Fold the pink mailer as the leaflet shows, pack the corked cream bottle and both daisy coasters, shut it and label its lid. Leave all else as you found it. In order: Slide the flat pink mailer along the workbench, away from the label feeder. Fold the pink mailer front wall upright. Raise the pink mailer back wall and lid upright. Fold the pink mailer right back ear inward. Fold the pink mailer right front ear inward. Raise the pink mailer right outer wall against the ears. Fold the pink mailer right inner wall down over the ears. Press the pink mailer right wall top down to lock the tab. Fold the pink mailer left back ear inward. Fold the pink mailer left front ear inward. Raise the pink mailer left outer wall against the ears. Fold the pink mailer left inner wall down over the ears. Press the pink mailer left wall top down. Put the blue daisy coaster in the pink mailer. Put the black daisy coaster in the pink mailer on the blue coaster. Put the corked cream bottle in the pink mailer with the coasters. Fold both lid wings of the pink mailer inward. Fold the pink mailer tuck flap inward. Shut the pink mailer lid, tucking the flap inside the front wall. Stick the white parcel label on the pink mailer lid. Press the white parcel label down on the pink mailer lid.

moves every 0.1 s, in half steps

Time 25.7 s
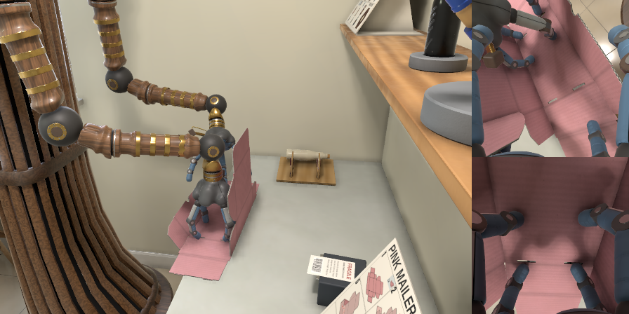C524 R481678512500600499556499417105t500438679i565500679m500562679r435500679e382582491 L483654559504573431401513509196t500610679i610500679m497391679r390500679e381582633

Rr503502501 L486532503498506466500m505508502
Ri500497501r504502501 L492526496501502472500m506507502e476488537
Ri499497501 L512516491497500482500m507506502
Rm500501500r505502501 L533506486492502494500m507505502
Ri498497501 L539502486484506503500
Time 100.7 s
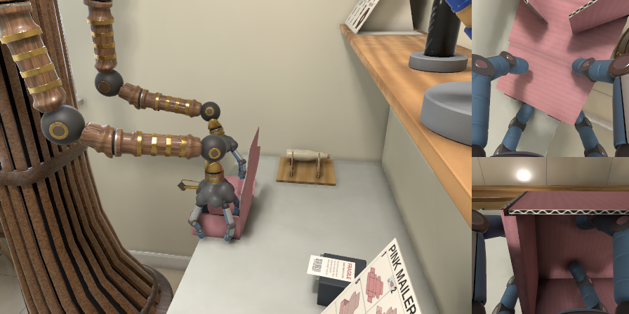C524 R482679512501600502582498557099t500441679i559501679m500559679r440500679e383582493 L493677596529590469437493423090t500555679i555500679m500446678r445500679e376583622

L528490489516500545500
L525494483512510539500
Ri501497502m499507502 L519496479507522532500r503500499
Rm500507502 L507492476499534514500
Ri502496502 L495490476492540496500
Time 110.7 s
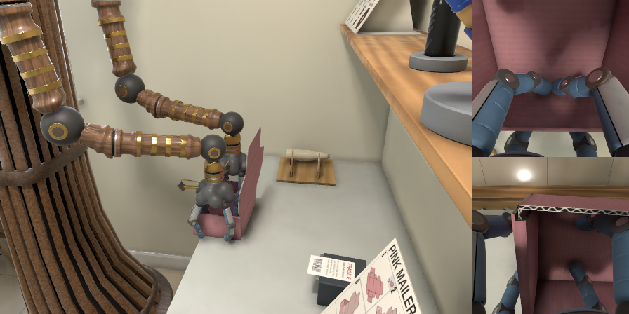C524 R482678512500600501582499557098t500441679i559504680m500558679r440500679e382583493 L496677561500600500415500447011t500516671i513503671m498485672r484498672e401583598

R506422502i501498500m501501500 Lt499494496r517506489
R510402500i500496499m500502500 Lt499494496i491492495m504516489
R525404487r501500500 Lt499494496
R539418474t500502500i497498499m500498500r500499500 L500498500t499494496r517506489
R535444470500500500500t500504499i492499498m500492498r506499499 L512500497t499493496i492491495
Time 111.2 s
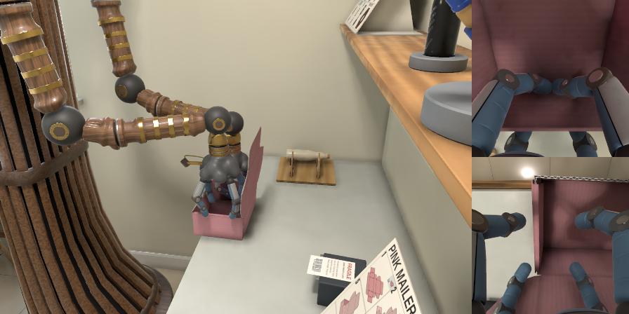C524 R488655509501600500582500557099t500441679i559500679m500559679r440500679e384582493 L496676561500600500415500447012t500516671i513502671m498485672r484498672e401583598

R521468473502500498500t500511498i483500496m500483496r516500497 L524500495500498500500t499493496r517507488
R509484478502500496500t500518495i474500492m500473492r527500492 L532498493
R501490484t500519495i473500492m500473492r527500492 L538498490500496500500t499494496i492490495
R499492486502500496500t500516496i480500494m500480494r521500494 L542498490t499494496m505516489r517508488
R499494484502500496500t500493504i514500506m500514506r487500506 L542498490500496498500t499494496
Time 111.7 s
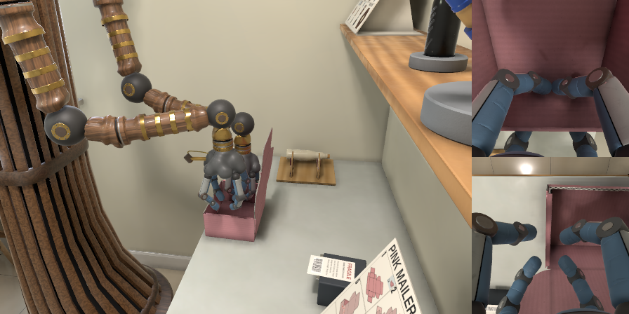C524 R491650504503600501582497557051t500461674i532500671m500531671r467500672e385582492 L504677559500600500416500445011t500516671i514502671m498485672r484498672e410580590

R497496484502500496500i520500508 L536498490t499493496i492489496
R497496486502500496500t500490505i517500507m500517507r484500507 L526500495t499493496
R497496488500500496500 L512504497t499493496i493488496r518509488
R497496488500500496500i499500501m500499501r502500501 L502510500t499493496
R497498488502500496500t500502499i497500499m500497499r503500499 L498518502t499493496
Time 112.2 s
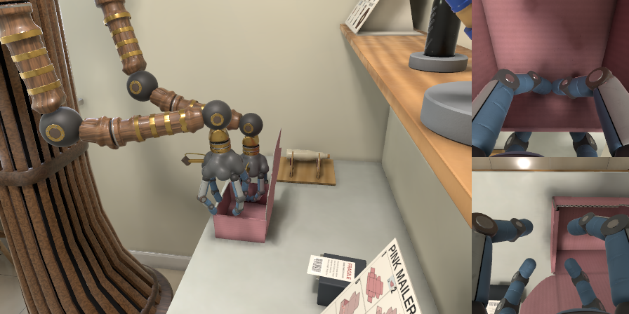C524 R491649499507600503582493557074t500453679i546500678m500546679r453500679e382583491 L512677557500600500417500444011t500516671i514503671m498485672r484499672e415578586

R499498488502500496500t500509497i488500496m500487496r513500496 L498528502t499493496i493487496
R501496486502500496500t500505500i497500500m500496500r504500500 L496532502i487497491m502516490r516501489
R501498486502500496500i498500501m500498501r503500501 L496534502t500495497i490498494m502512493r512501492
R502500490t500501502i501500503m500502502 L496534502t500499499i497499498m501504498r504501498
R500498492500500498500t500503499i495500499m500495499r506500498 Lt500501501i502499502m502499502r499502502
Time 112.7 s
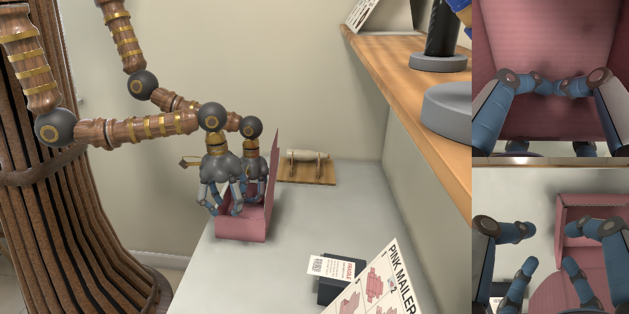C524 R492648496511599504582489557063t500459679i541500678m500540678r460500679e380583491 L512680557501600500417500444010t500515670i512504669m496487670r485497670e417577585

Rt500511496i484500494m500484494r517500494 L494512502t500502501i503498502m502497502r498502502
Rt500502499i497500499m500498499r503500499 L494500504500500500500t500503501i504499502m502497501r498502501
Rt500498501i504500502m500504502r495500502 L494494502t500504501i504499501m502497500r497502500
Rt500494503m500509504 L494486502t500509502i510498502m502491501r491502501
L496484500t500516505i515498505m503483504r484502504
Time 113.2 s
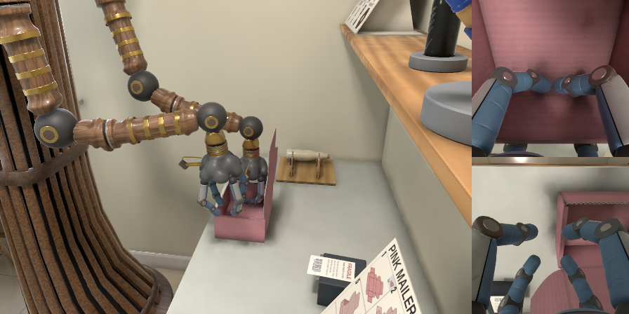C524 R492648495511599504581488557057t500461678i538500678m500538678r463500678e379583491 L512679557500600500417500444020t500521672i518503671m497481672r480499672e416578586

L498486500t500517506i516498506m502483506r484501505
Lt500511505i513498506r489501505
Li508498504m501494504r494500503
Li505499503m501497502
L498498502t500501501i503500501r498500501
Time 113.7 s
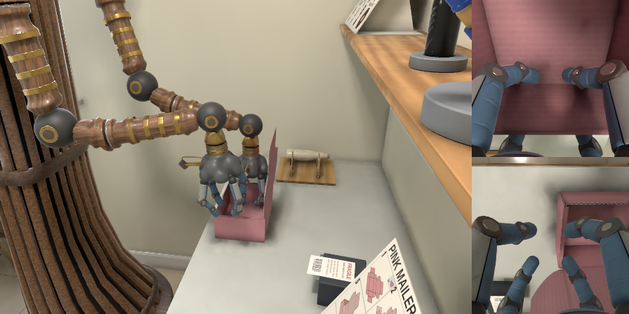C524 R492648495511599504581488557060t500460679i539500679m500539679r461500678e379583491 L512678557500600500417500444053t500536678i536500679m500464679r464500678e415578586

hold
Li501500500m500499500
L498498502
R498498502 L498498504
hold
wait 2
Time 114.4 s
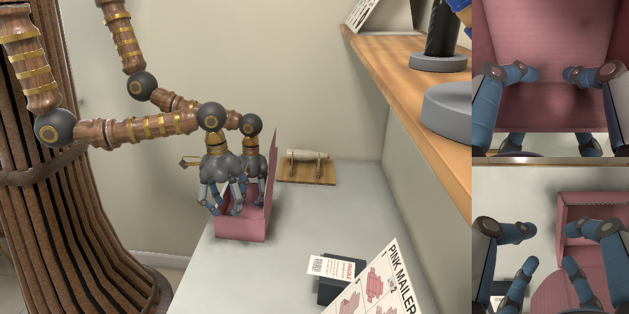C524 R492648495511599504581488557060t500460679i539500679m500539679r461500678e379583491 L512677558500600500417500444055t500537679i537500679m500463679r463500679e415578586

L496478500
L496452498
L496432496
L498422498500498500500
L498426508
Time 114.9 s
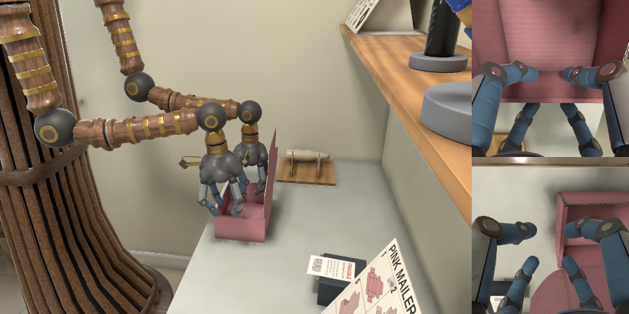C524 R491648495511599504581488557060t500460679i539500679m500539679r461500678e379583491 L511664557501600500418501443055t500537679i537500679m500463679r463500679e412579588

L501440518
L503464524
L503488526
L501504518
L500512506
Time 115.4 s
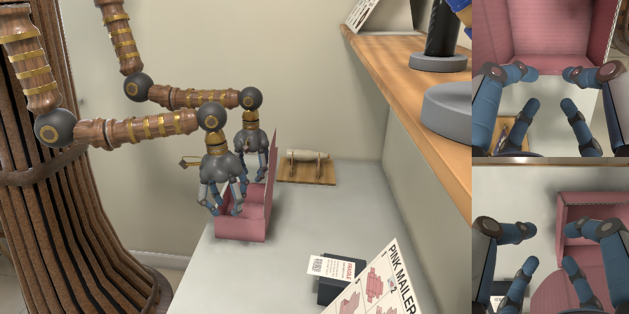C524 R492648495511599504581488557060t500460679i539500679m500539679r461500678e379583491 L512656563501600500418500443055t500537679i537500679m500463679r463500679e411580590

L498520500
L498524500
L498526502
L498530502
Li502501502
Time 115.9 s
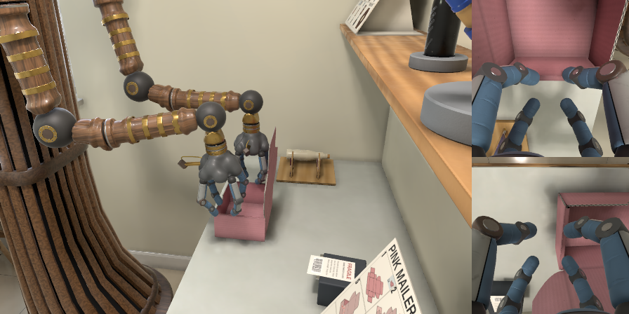C524 R491648495512599504581488557060t500460679i539500679m500539679r461500678e379583491 L513659562501600498418500443055t500537679i532498675m500463679r463500679e412579590

Lt500502500i510502505m500497500r497500500
L490510508i514503507
L490500508t500502500i517503508m500498500
L492486506i516503507
L496476506i514501506
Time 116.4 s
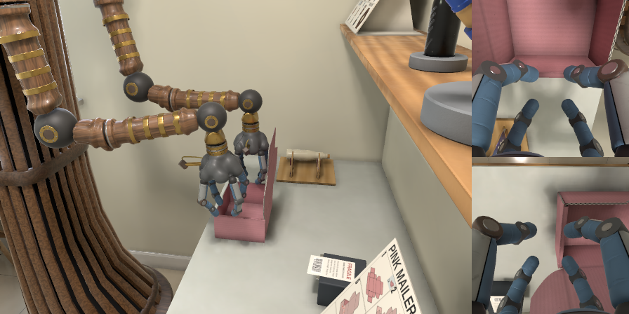C524 R491648495511599504581488557060t500460679i539500679m500539679r461500678e379583491 L513658563502600499418501443060t500540679i537501678m500460679r461500679e411580591

L498472504i507500502
L498476502i496499498
L496486500i493498497
L498494500i493499497
hold
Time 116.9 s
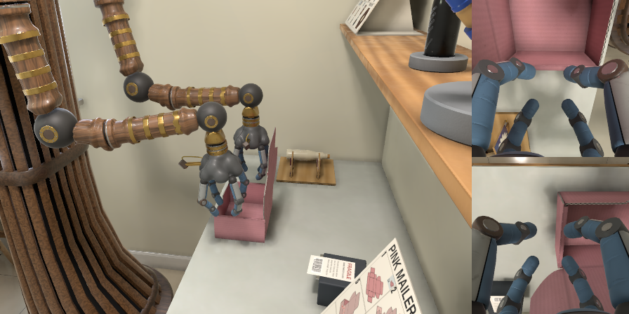C524 R491648495511599504581488557060t500460679i539500679m500539679r461500678e379583491 L512653564501600500418500443060t500540679i542500679m500460679r460500679e411580591

hold
Li499500500
R496500498 L494498500
R490498498 L490498498 B503501499
R486498497 L486500495 B505503499
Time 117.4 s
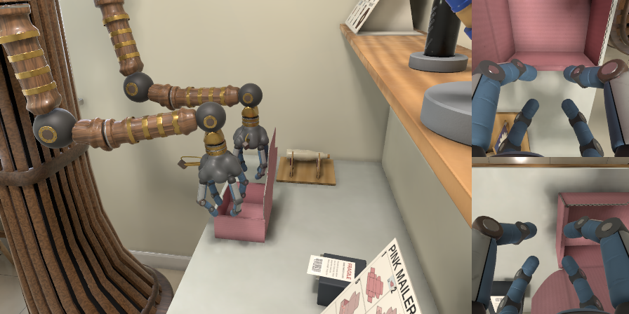C524 R491648495512599504582488557060t500460679i539500679m500539679r461500678e379583491 L512653563501600500418501443060t500540679i540500679m500460679r460500679e411580591

R486500495 L486500493 B507504500
R482500493 L482500495 B508505501
R478500493 L478500493 B510507500
R474500491 L474500491 B511508500
R472498491 L472498491 B512508500
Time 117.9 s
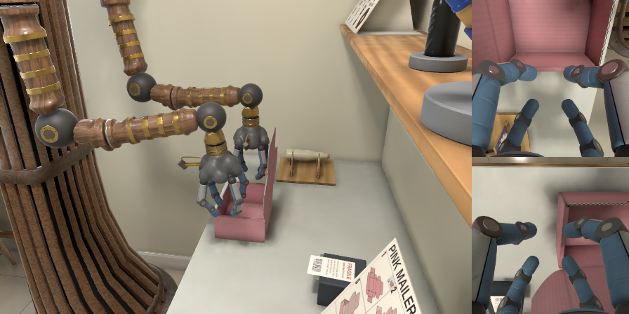C524 R491648495512599504581488557060t500460679i539500679m500539679r461500679e379584493 L512653563501600500418501443060t500540679i540500679m500460679r460500679e412581596

R472498491 L472500493 B512508500
R471500489 L471498489 B513508500
R471500489 L469498489 B513507500
R471500489 L471500489 B512507500
R473498489 L475500489 B511507500
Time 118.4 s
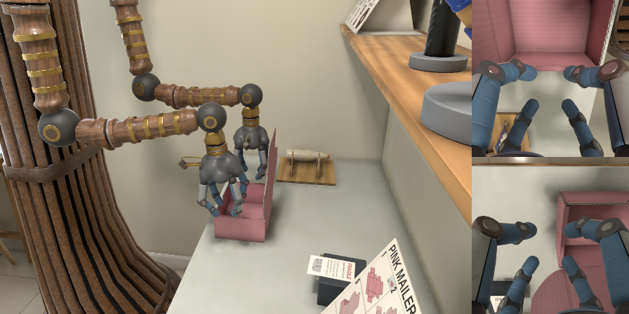C524 R491648495511599504581488557060t500460679i539500679m500539679r461500679e379584495 L512653563501600500418501443060t500540679i540500679m500460679r460500679e415583602

R474498491 L476498491 B510507500
R478498493 L478498493 B509506500
R482500495 L482498495 B508505500
R486500497 L486500497 B506504500
R492500496 L490500496 B504503500
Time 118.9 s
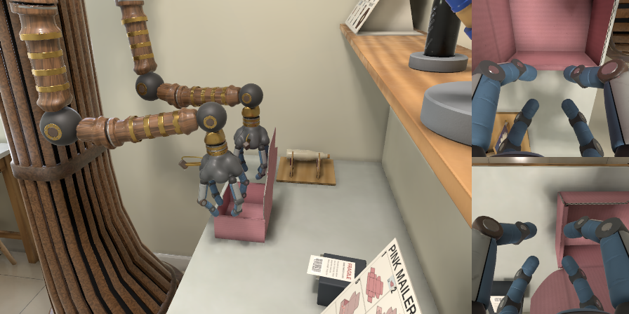C524 R492648495511599504582488557060t500460679i539500679m500539679r461500679e379584498 L513653564501600500418500443060t500540679i540500679m500460679r460500679e417583607

R494498498
hold
hold
hold
hold
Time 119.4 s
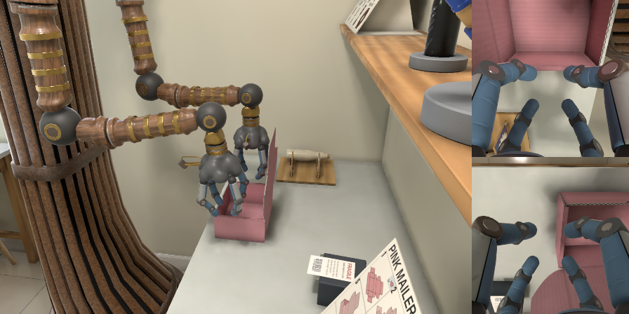C524 R491648495511599504582488557060t500460679i539500679m500539679r461500679e379584498 L512653563501600500418500443060t500540679i540500679m500460679r460500679e417583608

R500498496t500501500m500499500 L496496504498504500500
R497492474t500506500i494500500m500495500r505500500 L483484525492520496500t500495500i495500500m500505500r505500500
R494486448i490500500r510500500 L472474549488536491500
R488480422t500506500i495500500m500495500r504500500 L485476559490544490500t500495500m500505500
R490476404t500506500i495500500m500495500r505500500 L507482558494548490500t500499500m500501500r501500500
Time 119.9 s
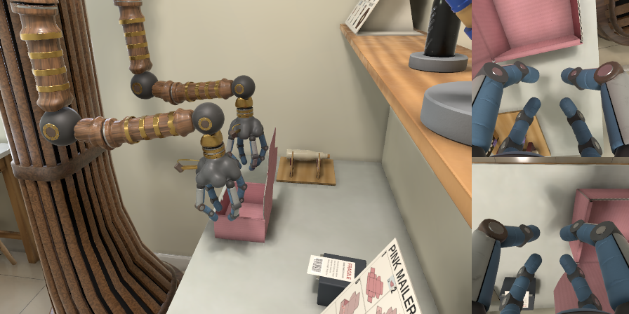C524 R490645484512599504581488557050t500466679i533500679m500535679r467500679e379584497 L509649572505600493407502464051t500535679i536500679m500465679r464500679e410584617

R491476398t500502500i499500500m500498500r501500500 L528488553498548490500t500494498i491500497m500509497r509500497
R493478398t500506497i490500496m500491496r510500496 L544494552504548492500t500498500i498500500m500502500r502500500
R492482416500500500500t500501500i498500500m500498500r502500500 L554498550506548492500t500495498i493500497m500507497r507500497
R493484440t500505498i494500498m500494498r506500498 L556500549508548490500t500489495i485500493m500515493r515500493
R495490470t500510496i488500494m500487494r511500494 L558498551508548490500t500499499i498500499m500502499r502500499
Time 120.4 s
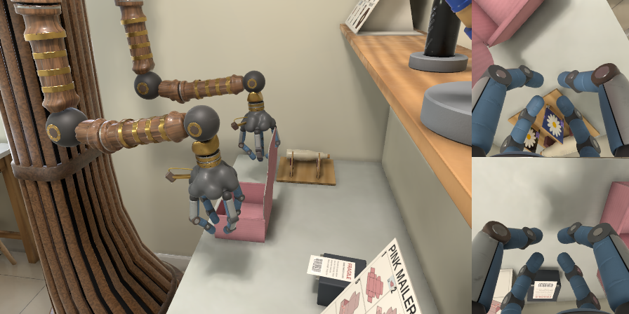C524 R489640460512599505581487557039t500471678i528500678m500529678r472500678e384584495 L522647586509599491401510511036t500528677i527500676m500473676r473500676e414584615

R496496492t500499501i502500501m500501501r498500501 L559498553508548492500t500496499i494500498m500507498r507500498
L559502553510546492500t500508504i510500505m500490505r490500505
L561502553510546492500i508500504
L562502551510548494500
Rr499500501 L562504551512548493500
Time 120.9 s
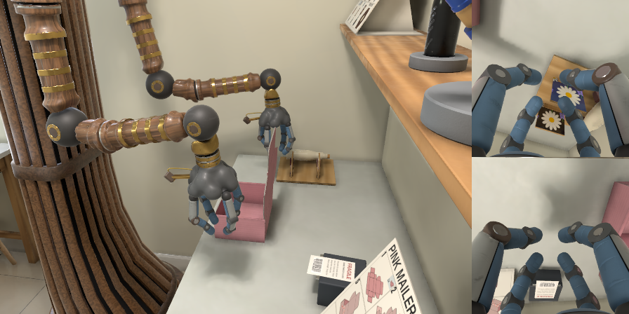C524 R488640459512599505581488557040t500470679i529500679m500529679r470500678e385584495 L542648602512599493420513559044t500532679i531500678m500469678r469500678e427582607

L562504551512548493500
L560504549510546496500
L550502542510538496500
L535500530508528496500
R496498500 L517500515506514498500
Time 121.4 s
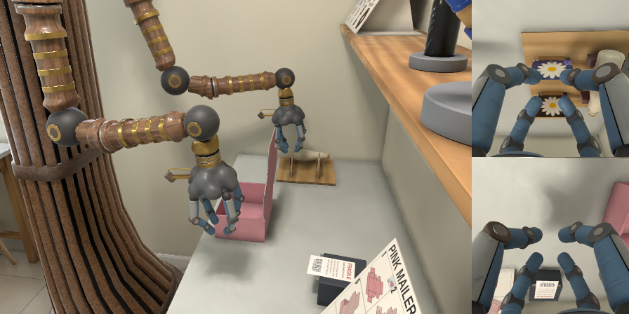C524 R489640459512599505581488557040t500470679i529500679m500529679r470500679e385584495 L556650613513599496447510584045t500533679i532500679m500468678r468500678e442577604

L504498506502504498500
hold
hold
hold
hold
R500500502
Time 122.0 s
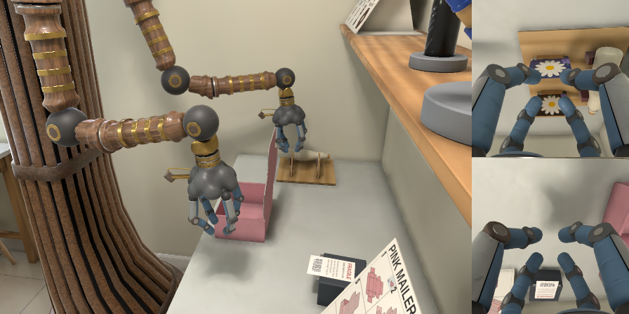C524 R488640459512599505581488557040t500470679i529500679m500529679r470500679e384584495 L556650613514599496447510584045t500532679i532500679m500468678r468500678e442577604

R500498502 L500500500
R500498502
hold
hold
hold
L500508498500494500500t500499500e508496490
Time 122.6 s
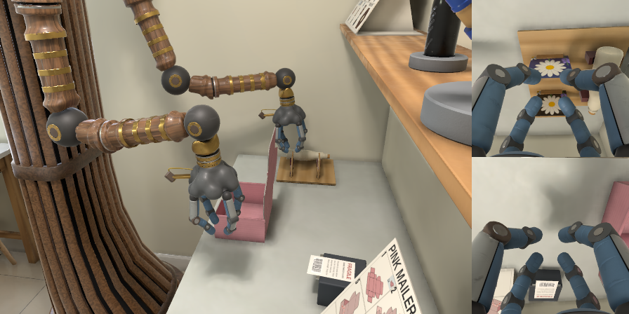C524 R489640459512599505581488557040t500470679i529500679m500530679r470500679e385584495 L556650613514599496447510584045t500532679i532500679m500468678r468500678e443577604

L502520494500488500500t500497500i498500500m500502500r502500500
L502526494500490500500t500497499i497500499m500503499r503500499
L500526498t500495498i492500497m500508497r508500497
L498524500500498500500t500497500i497500500m500503500r503500500
L498524500t500499500i498500500m500501500r501500500
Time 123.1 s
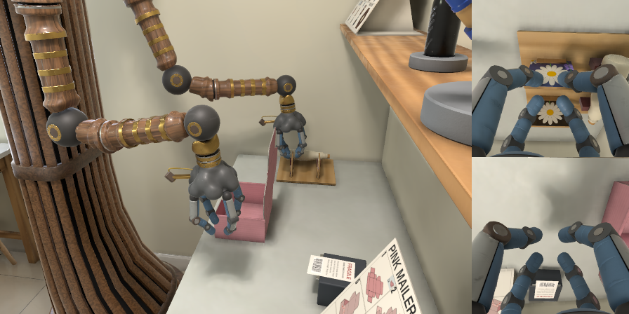C524 R489640459512599505581488557040t500470679i529500679m500530679r470500679e385584495 L557657612513599497441510580035t500528678i527500677m500474677r473500677e444576602

L498522500t500501501i502500502m500498502r498500502
L498522500t500497501i497500501m500502501r502500501
L498518500
L498514500t500499500i499500500m500501500r501500500
L498506502t500496498i494500497m500506497r507500497
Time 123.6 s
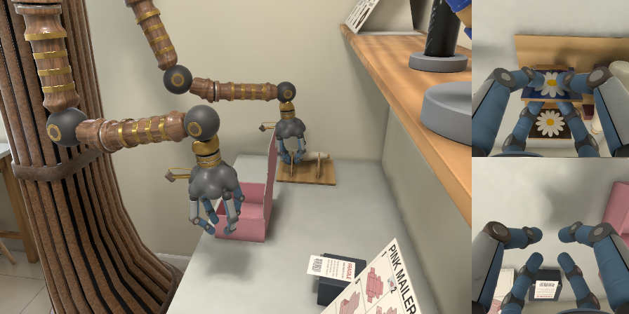C524 R489640459512599505581488557040t500470679i529500679m500530679r470500679e385584495 L557663612513599497441510580032t500525679i525500679m500474679r474500679e445576602

Lt500499500i499500500m500502500r502500500
Lt500497499i496500499m500503499r503500499
Lt500500501i501500502m500499502r499500502
Lt500496501i497500501m500503501r503500501
Li497500501
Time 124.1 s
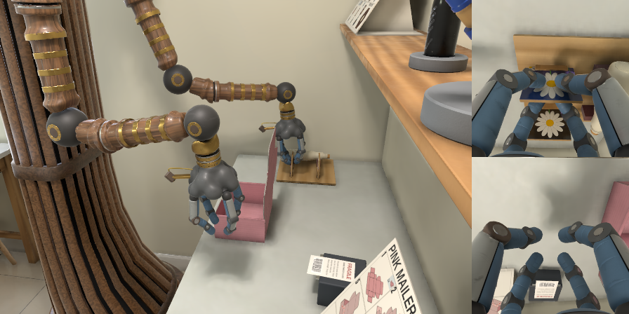C524 R489640459512599505581488557040t500470679i529500679m500530679r470500679e385584495 L557663612514599497441510580025t500522679i522500679m500477679r477500679e445576603

Lt500495500i495500500m500505500r505500500
Lt500494500i494500500m500505500r506500500
Lt500494500i494500500m500505500r505500500
Lt500495500i494500500m500505500r506500500
Lt500498499i494500499m500506499r501500499
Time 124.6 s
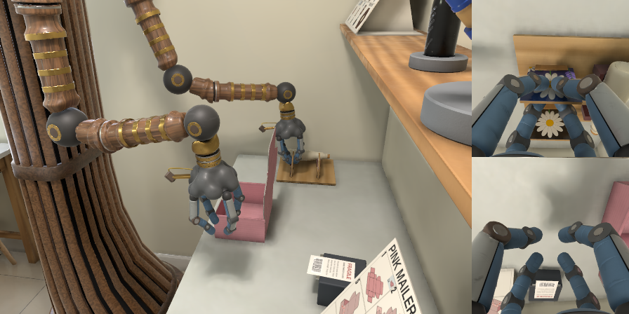C524 R489640459512599505581488557040t500470679i529500679m500530679r470500679e385584495 L557663612513599497441510580013t500515680i516500680m500483680r483499680e445576603

Lt500497498i496500498m500504498r504501498
Lt500494496i492499495m500507495r508501495
Lt500491495i489499493m501511493r513501493
Li489498493
Li490498494
L498494500r511503494
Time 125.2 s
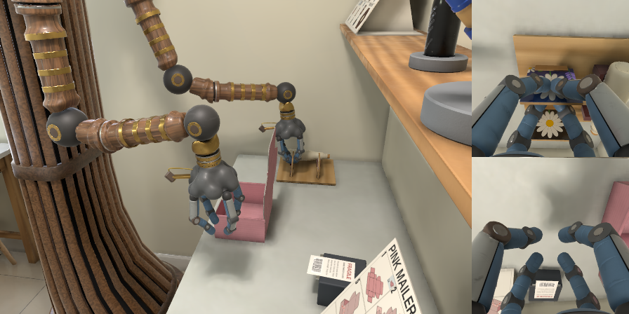C524 R489640459512599505581488557040t500470679i529500679m500530679r470500679e385584495 L557663612513599497441510580008t500513678i513501678m499485678r485498678e445576603

L498482500m503510494r511504494
L498464500
L494442496
L490426492
L486430491i491496495m503509495r510504494
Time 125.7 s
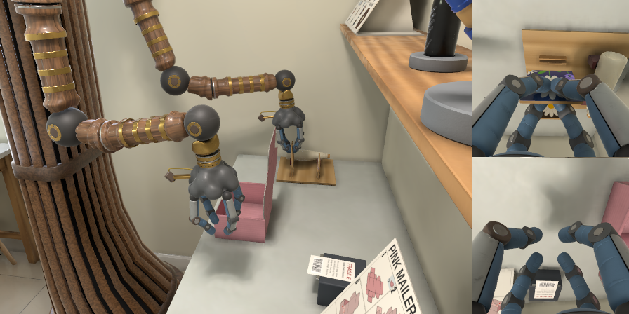C524 R489640459512599505581488557040t500470679i529500679m500530679r470500679e385584495 L556651611514599498441510580008t500513678i513501678m499486677r485498678e442577603

L484442491
L490466494
Lr510505494
L500500500500500500500
hold
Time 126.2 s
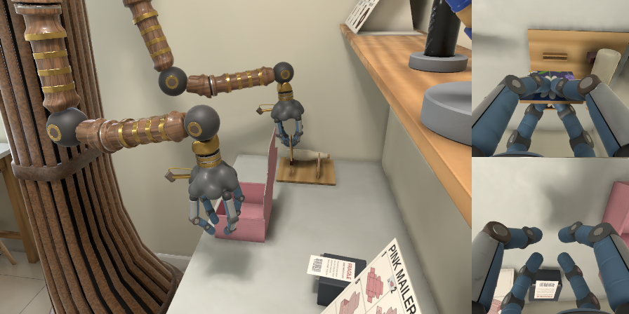C524 R489640459512599505581488557040t500470679i529500679m500530679r470500679e385584495 L554644610514599498441510580008t500513678i513501678m499486677r486498678e440578603

L494498498
L484496491498492502500m504509495r510506495
L469494483496482502500
L455490474494474504500
L446490468492468504500
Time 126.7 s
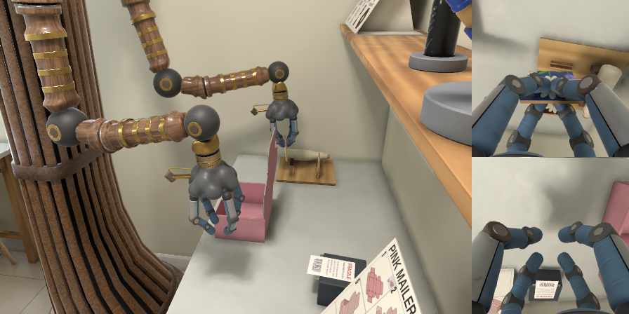C524 R489640459512599505581488557040t500470679i529500679m500530679r470500679e385584495 L546642605512599496429511570008t500513678i513501678m499486677r485499678e435579604

L446490466492466504500
L446492466492466506500t499492496i491495495r510507494
L444492465492466506500
L444494465494466504500
L446496464494466506500
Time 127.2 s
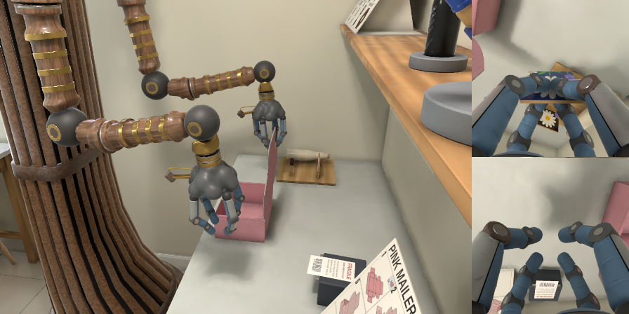C524 R489640459512599505581488557040t500470679i529500679m500530679r470500679e385584495 L531640595510599495410511542008t500513678i513501678m499486677r485499678e422583609

L448496466492466506500
L448496466494466504500t499492496i491494495m505509496
L448498466496466506500
L448498462494466506500
L450500462494466506500
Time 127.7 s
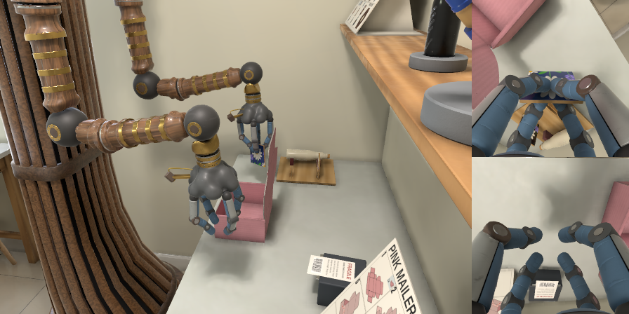C524 R489640459512599505581488557040t500470679i529500679m500530679r470500679e385584495 L517640585507599493401508509008t500513679i513501678m499486678r485499678e413584616

L454500458494466506500
L458498454494466508500
L465498446494466508500
L471500437492468508500
L479498427490468510500
